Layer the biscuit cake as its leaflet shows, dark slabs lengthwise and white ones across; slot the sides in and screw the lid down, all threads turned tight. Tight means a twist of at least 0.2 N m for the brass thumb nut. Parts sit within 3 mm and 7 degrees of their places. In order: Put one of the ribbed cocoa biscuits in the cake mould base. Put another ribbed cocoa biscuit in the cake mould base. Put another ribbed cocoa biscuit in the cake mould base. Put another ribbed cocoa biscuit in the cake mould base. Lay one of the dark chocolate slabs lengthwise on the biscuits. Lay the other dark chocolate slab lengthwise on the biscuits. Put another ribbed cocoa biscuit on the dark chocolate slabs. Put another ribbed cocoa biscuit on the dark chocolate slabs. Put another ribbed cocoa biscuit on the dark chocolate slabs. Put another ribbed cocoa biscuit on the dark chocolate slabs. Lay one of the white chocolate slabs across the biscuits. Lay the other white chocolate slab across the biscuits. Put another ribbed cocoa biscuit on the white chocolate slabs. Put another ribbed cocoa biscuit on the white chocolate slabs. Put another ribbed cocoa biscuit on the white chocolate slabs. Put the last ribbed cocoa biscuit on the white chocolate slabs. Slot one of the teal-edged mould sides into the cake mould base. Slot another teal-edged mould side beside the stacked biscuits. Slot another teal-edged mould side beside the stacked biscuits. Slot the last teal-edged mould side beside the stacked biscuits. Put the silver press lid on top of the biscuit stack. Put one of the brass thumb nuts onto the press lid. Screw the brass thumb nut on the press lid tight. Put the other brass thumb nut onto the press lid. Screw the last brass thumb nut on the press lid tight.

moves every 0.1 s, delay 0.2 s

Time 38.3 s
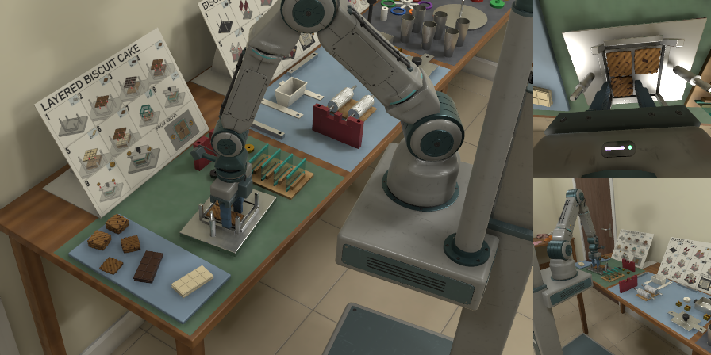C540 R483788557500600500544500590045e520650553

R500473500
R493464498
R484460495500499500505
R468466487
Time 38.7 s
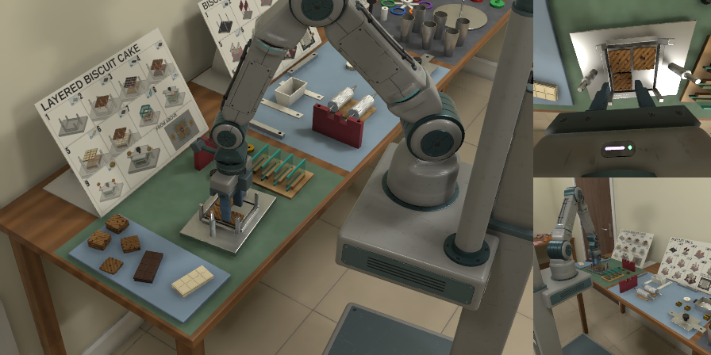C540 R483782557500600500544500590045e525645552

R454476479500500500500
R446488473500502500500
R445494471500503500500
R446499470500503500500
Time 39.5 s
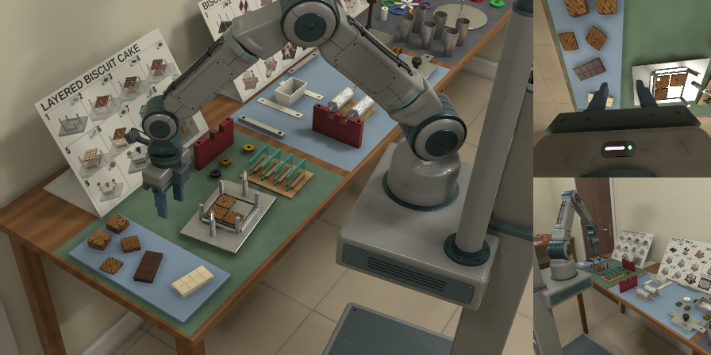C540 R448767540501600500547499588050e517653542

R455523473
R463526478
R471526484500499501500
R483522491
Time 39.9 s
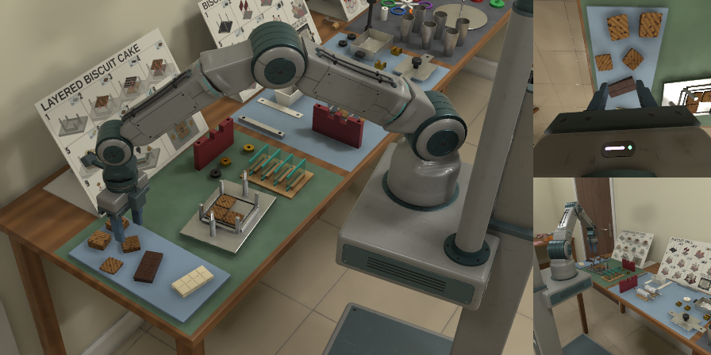C540 R428774528500600500549500587050e504672536

R492516496500499501500
R497509499
R499505500
R500503500
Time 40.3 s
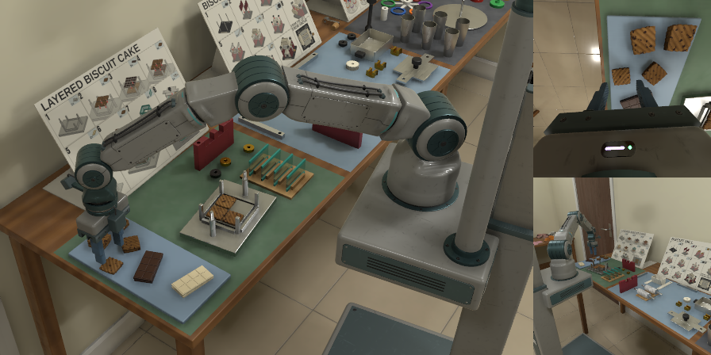C540 R419783524500600500548500588050e498686534

R500502500
hold
hold
hold
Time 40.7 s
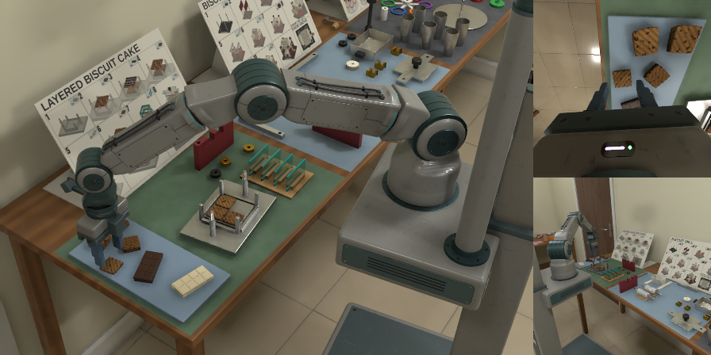C540 R419785524500600500548500588050e498687534

R501505500500499500500
R501511500500498500500
R500515501500498500500
R500515501500498500500
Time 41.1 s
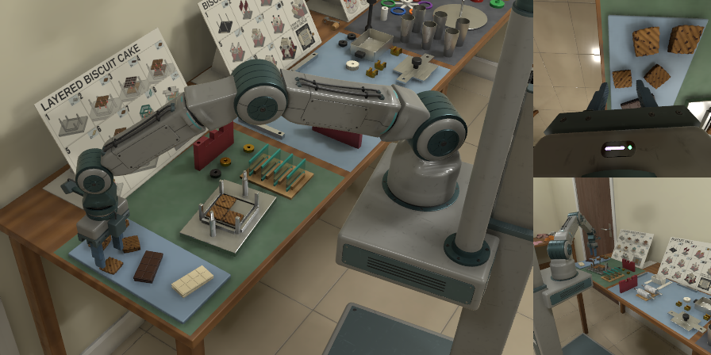C540 R419786523500600500547500588050e498687534

R500512500
R500507499
R500503500
hold
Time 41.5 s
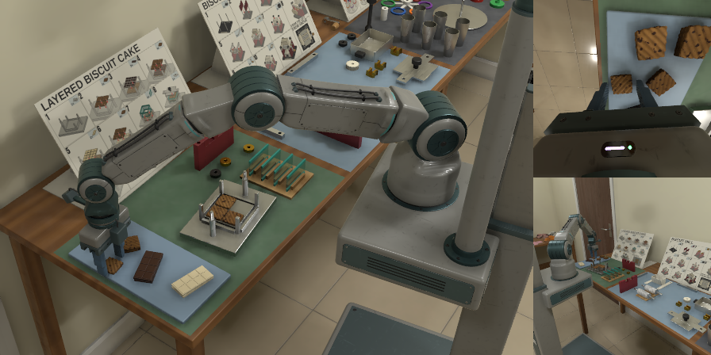C540 R419791524500600500545500589050e496691534

hold
R500500500500500500484
hold
hold
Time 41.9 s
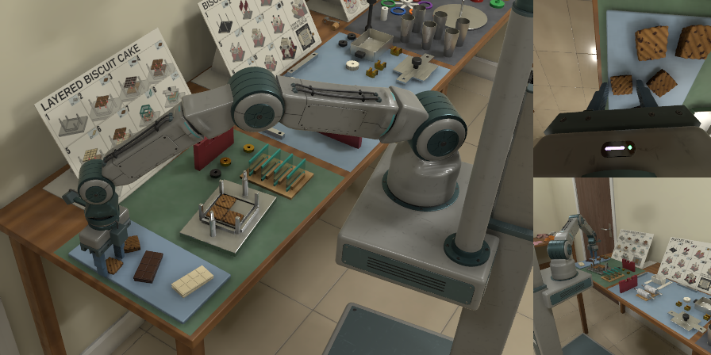C540 R419792524500600500545500589050e496691534

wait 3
R500496500
R501491500
R504482503
R510473508
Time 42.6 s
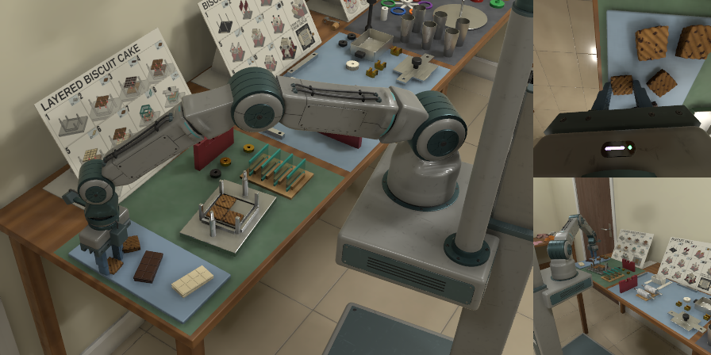C540 R419792524500600500545500589039e496691534

R520466516500501500500
R531464523
R540465529
R545469532
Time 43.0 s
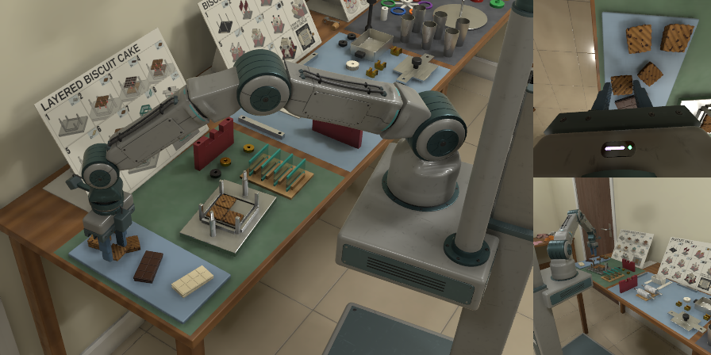C540 R423782527499600500545500589039e500680536

R549475533
R552480534
R553486534500499499500
R554491535500498499500
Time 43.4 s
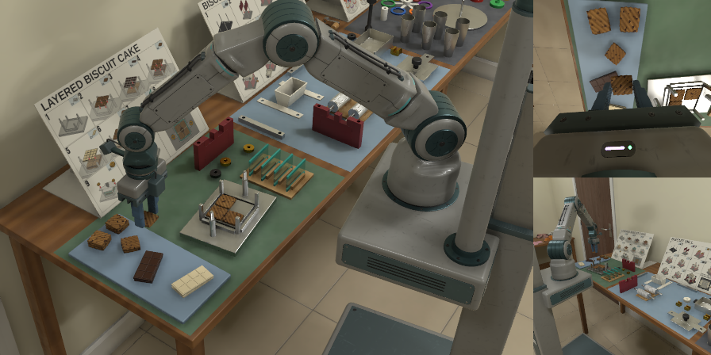C540 R441769539499600500546501589039e513658542

R555498535
R554503535
R552510534501499499500
R549514532
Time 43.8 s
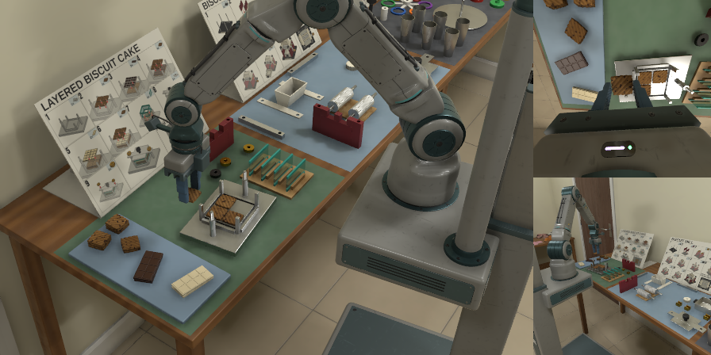C540 R464765553499600499544501590039e527644550

R542517528
R533518523500501500500
R520517515
R510514508
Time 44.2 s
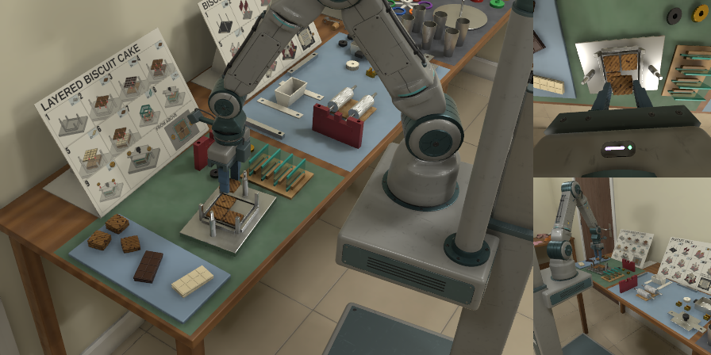C540 R484770566500600500543500590039e534639556

R504509503
R501505501
R500502500
R500502500
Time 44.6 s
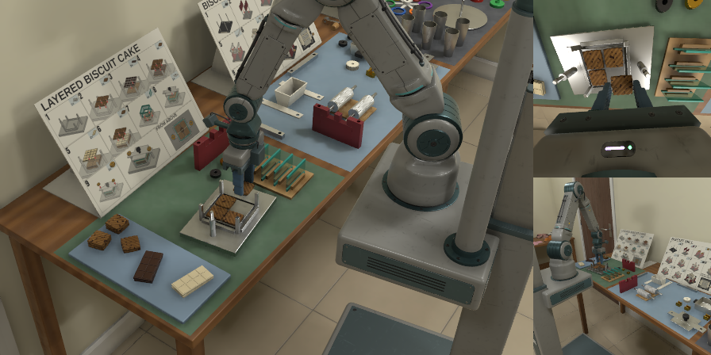C540 R490776570500600500544500590039e532641559

hold
hold
hold
hold
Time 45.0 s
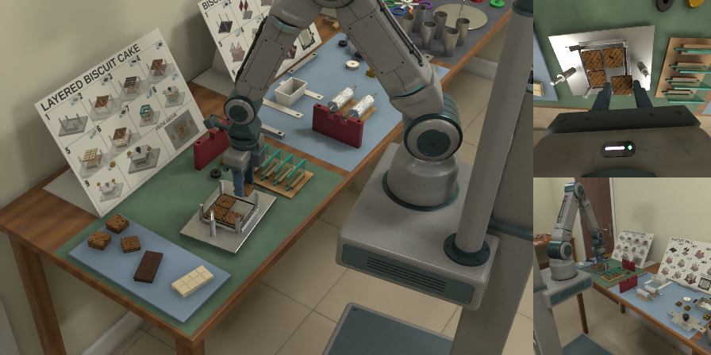C540 R490777570500600500544500590039e531641560

hold
R500504499
R500510499
R499518499
R499522500
R500520500
R500515500
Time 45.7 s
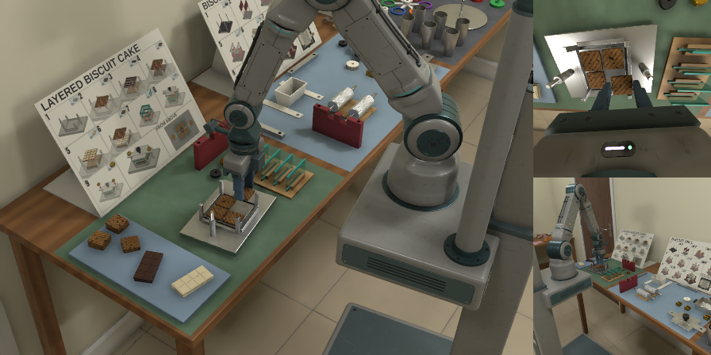C540 R490781570500600500544500590039e528643560

R500509500
R500505500
R500502500
hold
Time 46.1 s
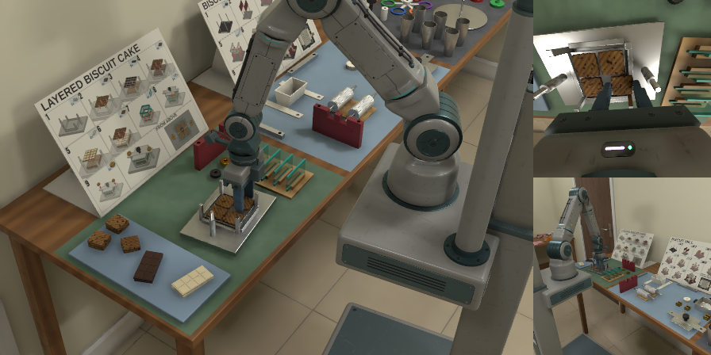C540 R490788570500600500544500590039e523648561

hold
R500501500500500500510
R500501500500500500506
hold
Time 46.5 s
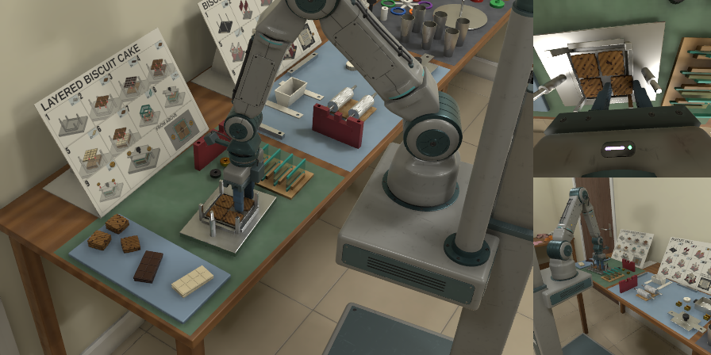C540 R490788570500600500544500590041e523648561

hold
R500499500499500500500
R500499500498500501500
R500499500496500502500
R501498500494500503500
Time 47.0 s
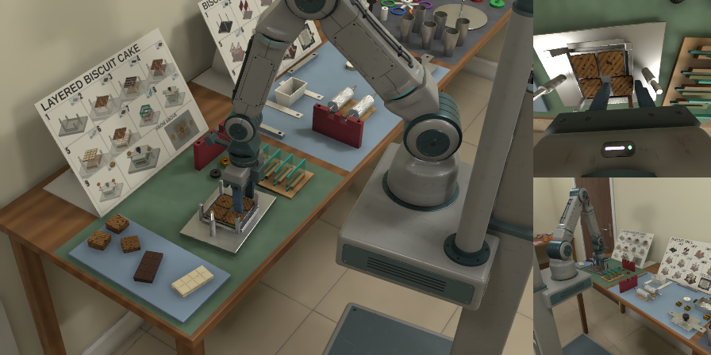C540 R490788570500600499544501590045e523648562

R501498501493500503500
R500498501494500503500
R500499500495500502500
R500499500497500502500
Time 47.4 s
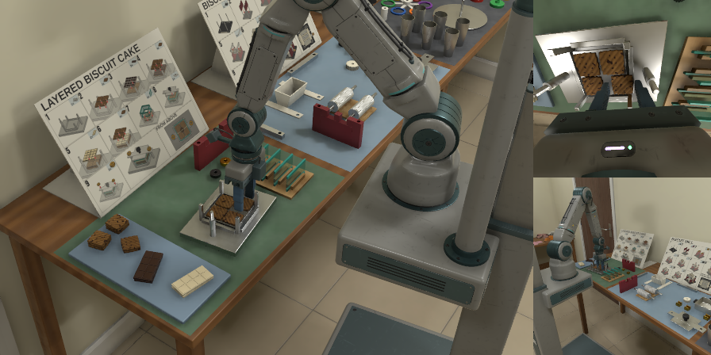C540 R490788570496600492544509589045e525647570

R500499499
R498499496
R497500494
R496500493
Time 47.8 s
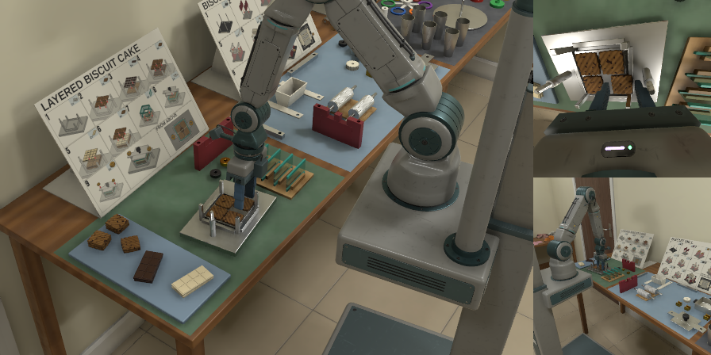C540 R490787570493599488544514589045e527647576

R497500494
R498500494
R499500496
hold
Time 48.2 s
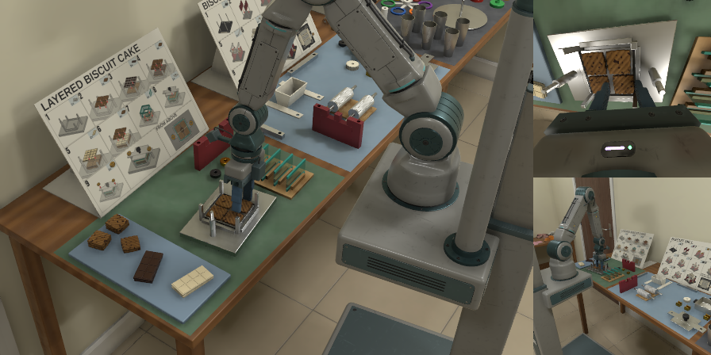C540 R488787567493599488543514589045e526648574

R499500500
hold
hold
R501499501
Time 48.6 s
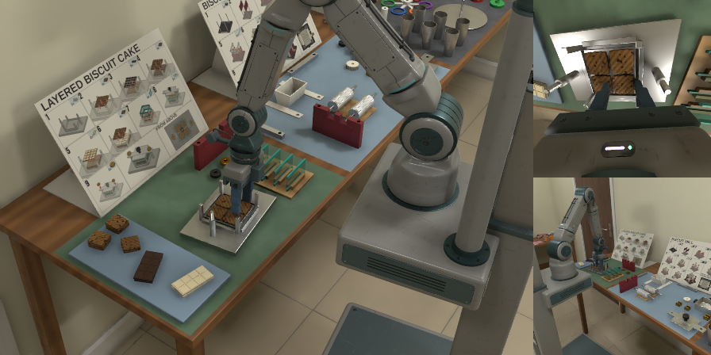C540 R488787566493599488544514589045e526648573

R501497501
R501494501
R501490500
R500482500
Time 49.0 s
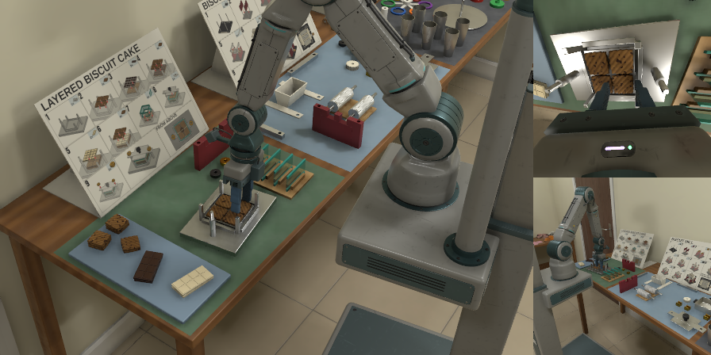C540 R488786566493599488544514589045e526647573

R499473498
R492467486501500499500
R484467473502499499540
R470473463503497498540
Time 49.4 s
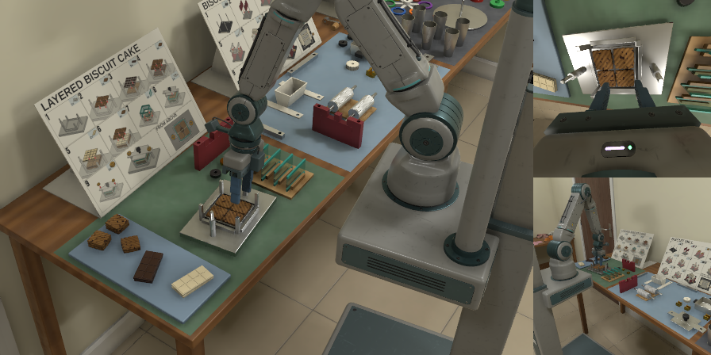C540 R488778566493599488544514589045e531643571

R460479461504495498540
R452488461504493498500
R449496462504493498500
R448505463503492499500
